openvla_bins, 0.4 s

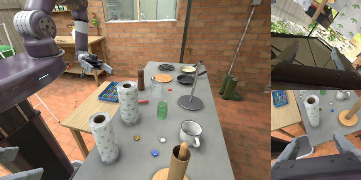R -231 151 259, 41 28 87, 87 18 -46, 94. L -160 -95 605, 66 44 -61, 69 -3 73, 94. Base. Camera 547, -5 -83 -55

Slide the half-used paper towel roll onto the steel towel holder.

128 128 128 128 128 128 255 142 121 120 113 105 150 255 128 128 128
